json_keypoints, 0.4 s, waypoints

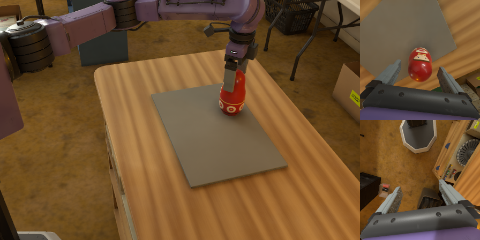R 356 -47 254, 0 0 -100, 0 100 0, 94. L 357 690 127, 0 0 -100, -30 95 0, 94. Base. Camera 871 -113 768, -50 57 -65, 72 69 4
{"right": {"points": [355.7, -46.6, 373.8, 355.7, -103.6, 253.8, 355.7, 10.4, 253.8]}, "left": {"points": [356.9, 689.8, 247.5, 340.4, 744.1, 127.4, 374.2, 635.3, 127.6]}, "base": [0.0, 0.0, 0.000]}

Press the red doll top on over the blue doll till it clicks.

{"right": {"points": [355.5, -47.0, 373.8, 355.6, -104.0, 253.8, 355.7, 10.0, 253.9]}, "left": {"points": [339.7, 663.0, 322.3, 323.1, 717.7, 202.4, 357.2, 608.9, 202.3]}, "base": [-0.2, 0.0, 0.001]}
